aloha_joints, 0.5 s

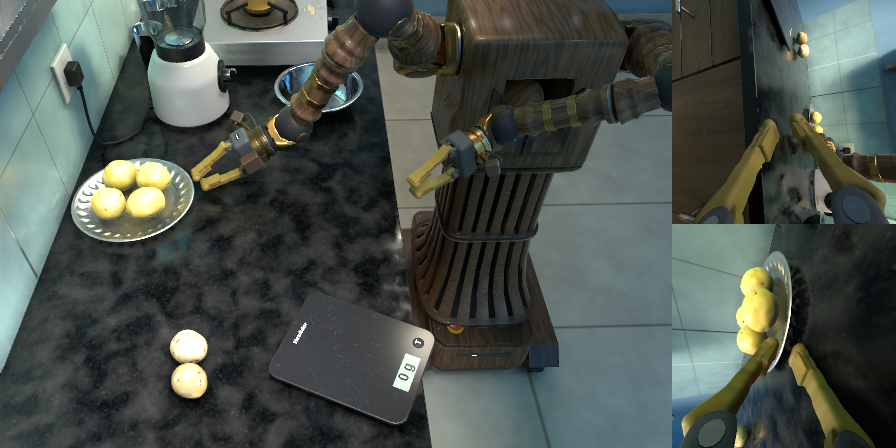R joints 137 15 -53 128 11 46 -64, 284 -681 26, 28 -87 -40, -13 38 -91, 16. L joints 112 -10 69 112 11 52 24, 348 -269 55, 48 -83 -29, 14 -25 96, 16. Torso joints 207. Camera 1179 -449 825, -69 2 -72, 3 100 0
[1.954, -0.181, 1.211, 1.950, 0.191, 0.905, 0.428, 0.16, 2.393, 0.255, -0.934, 2.240, 0.185, 0.803, -1.118, 0.16, 0.207]

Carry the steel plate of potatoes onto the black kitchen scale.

[1.954, -0.181, 1.211, 1.949, 0.190, 0.905, 0.428, 0.16, 2.376, 0.307, -0.948, 2.135, 0.162, 0.748, -1.120, 0.00, 0.207]
